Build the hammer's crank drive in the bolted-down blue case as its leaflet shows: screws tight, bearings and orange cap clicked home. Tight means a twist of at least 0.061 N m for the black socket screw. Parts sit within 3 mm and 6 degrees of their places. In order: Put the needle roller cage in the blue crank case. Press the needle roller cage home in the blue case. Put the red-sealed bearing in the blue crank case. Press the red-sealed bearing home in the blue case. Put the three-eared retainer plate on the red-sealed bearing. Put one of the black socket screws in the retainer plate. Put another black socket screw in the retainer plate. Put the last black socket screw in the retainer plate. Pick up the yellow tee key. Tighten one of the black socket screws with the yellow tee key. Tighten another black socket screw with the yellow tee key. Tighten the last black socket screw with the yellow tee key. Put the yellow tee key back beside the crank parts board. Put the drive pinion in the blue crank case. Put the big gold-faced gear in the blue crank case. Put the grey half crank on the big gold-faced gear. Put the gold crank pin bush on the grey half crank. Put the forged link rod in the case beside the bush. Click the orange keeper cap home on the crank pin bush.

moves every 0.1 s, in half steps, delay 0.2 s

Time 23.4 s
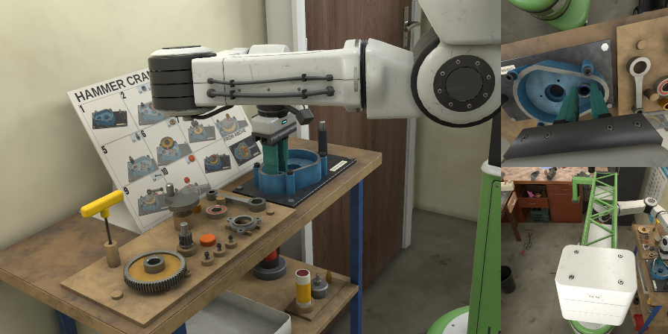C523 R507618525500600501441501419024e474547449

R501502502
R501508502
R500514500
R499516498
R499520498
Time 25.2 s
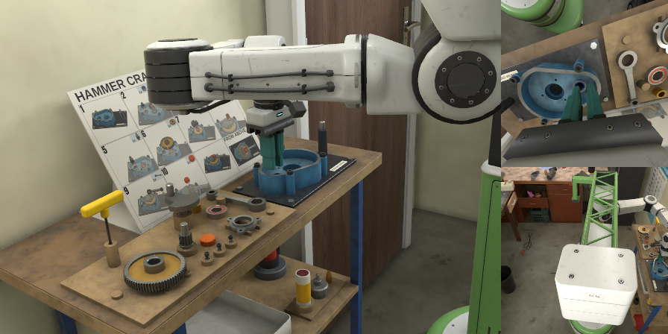C523 R504613522500600500430500428014e474544447

R463492465500538500500e490490455
R463496465500538500500e492492459
R463496465500538500500
R463498463500538500500
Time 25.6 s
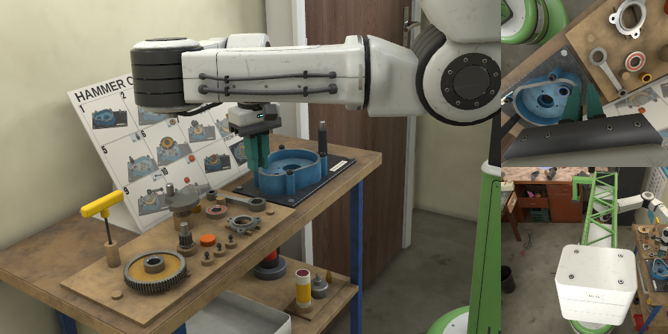C523 R496611515500600500413500451014e471542438

R463498463500536500500
R463498465500536500500
R463498465500538500500
R463500465498538501500e498494460
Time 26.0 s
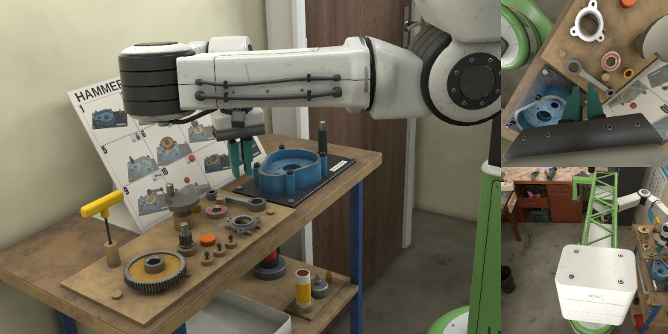C523 R488610507500600500403500477014e469541428

R464502464498538501500e499494461
R465508466500536500500e500498463
R469516471500534500500
R479518481500528500500
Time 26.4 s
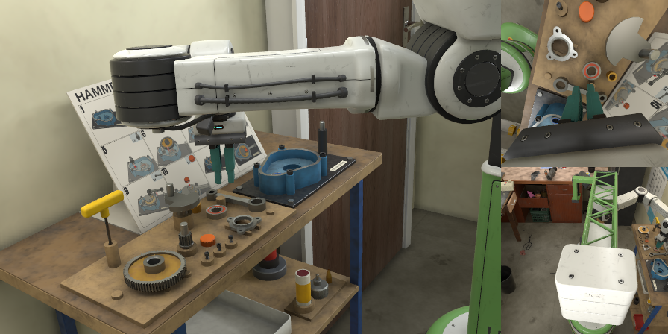C523 R480610499500600500400500506014e469541419

R489518488500520500500
hold
R500504500
hold
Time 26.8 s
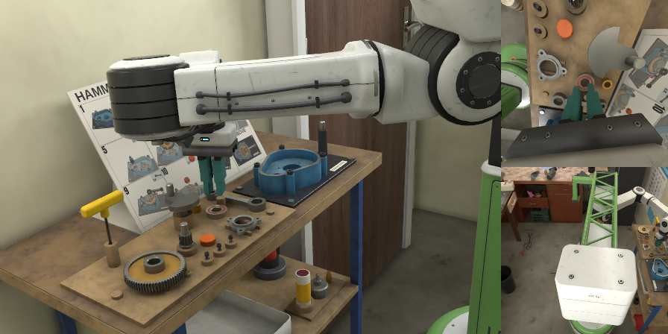C523 R476614495500600500403500524014e469543414

hold
R500478500500500500536
R500464500500502500500
R500486500500512500500
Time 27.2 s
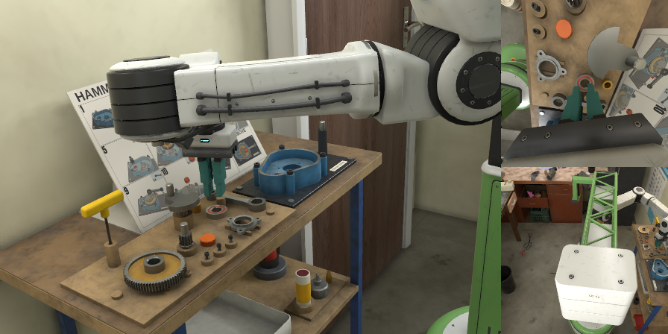C523 R476614495500600500403500524014e469543414

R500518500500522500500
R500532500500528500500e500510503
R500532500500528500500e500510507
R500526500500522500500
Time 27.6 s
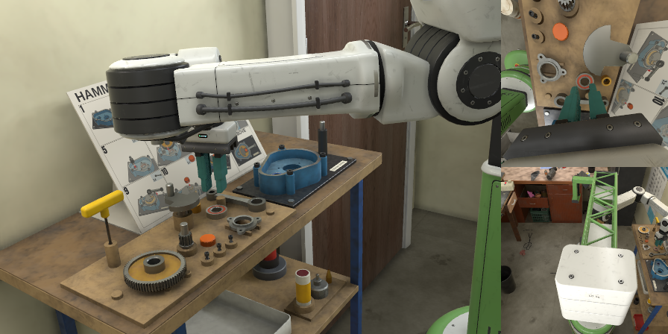C523 R476613496500600500406500534024e469542414

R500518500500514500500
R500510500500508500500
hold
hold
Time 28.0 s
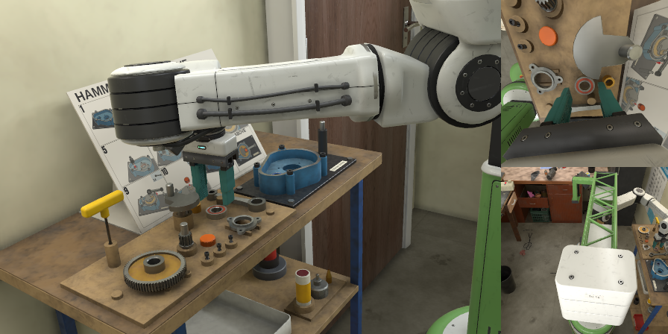C523 R476618495500600500412500548050e469545414

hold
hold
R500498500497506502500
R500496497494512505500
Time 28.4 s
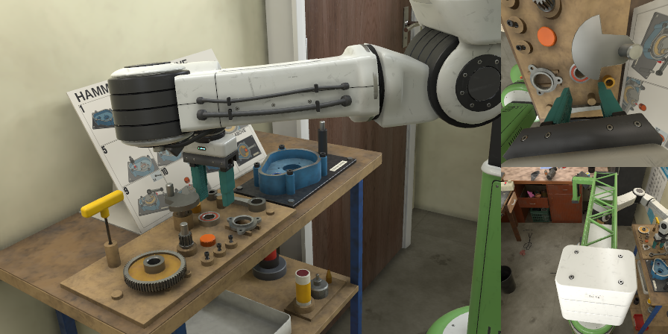C523 R476618496500600500412500548050e469545415

R498494494490518507500
R497494490489524508500
R496496488487528509500
R496498488487530509500
